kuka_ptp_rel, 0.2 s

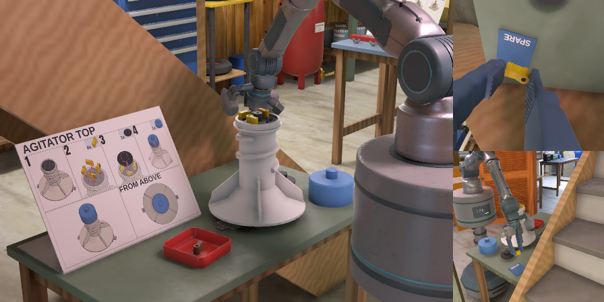R joints 3 64 75 4 27 -10, 750 -29 106, 24 2 -97, -7 100 0, 33. Torso joints 255. Base. Camera -925 1053 778, 81 -48 -34, -51 -86 0

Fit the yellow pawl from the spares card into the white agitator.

PTP_REL {A1 -1.22, A2 -7.60, A3 8.90, A4 -0.46, A5 -1.33, A6 1.56}
GRIP(27.3)
